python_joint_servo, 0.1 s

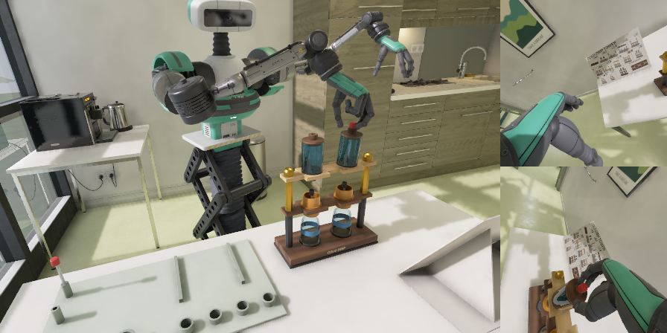R joints 87 17 -68 88 61 -82 36, 533 58 1118, -3 -1 -100, 87 50 -3, 30, tips 15 24 124, 24 69 125, 6 69 123, -10 41 61, -22 40 55. L joints 88 98 -56 103 93 -81 6, 410 489 1206, 0 0 -100, -100 1 0, 96, tips 15 12 123, 21 -106 124, 4 -106 125, -13 -107 122, -28 -104 102. Torso joints 307. Base. Camera 952 -597 1309, -74 55 -38, 62 79 -5
right.servo_j([1.521, 0.302, -1.182, 1.541, 1.072, -1.425, 0.636])
right.gripper.move(0.030)
right.move_thumb(0.015, 0.024, 0.124)
right.move_index(0.024, 0.069, 0.125)
right.move_middle(0.006, 0.069, 0.123)
right.move_ring(-0.010, 0.041, 0.061)
right.move_little(-0.022, 0.040, 0.055)
left.servo_j([1.534, 1.703, -0.975, 1.797, 1.632, -1.412, 0.110])
left.gripper.move(0.096)
left.move_thumb(0.015, 0.012, 0.123)
left.move_index(0.021, -0.106, 0.124)
left.move_middle(0.004, -0.106, 0.125)
left.move_ring(-0.013, -0.107, 0.122)
left.move_little(-0.028, -0.104, 0.102)
torso.move(0.307)
base.move(0.000, 0.000, 0.000)

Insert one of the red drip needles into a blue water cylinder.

right.servo_j([1.519, 0.299, -1.184, 1.534, 1.072, -1.423, 0.633])
right.gripper.move(0.034)
right.move_thumb(0.015, 0.023, 0.124)
right.move_index(0.024, 0.068, 0.125)
right.move_middle(0.006, 0.076, 0.125)
right.move_ring(-0.010, 0.041, 0.063)
right.move_little(-0.021, 0.038, 0.058)
left.servo_j([1.533, 1.701, -0.975, 1.795, 1.630, -1.412, 0.110])
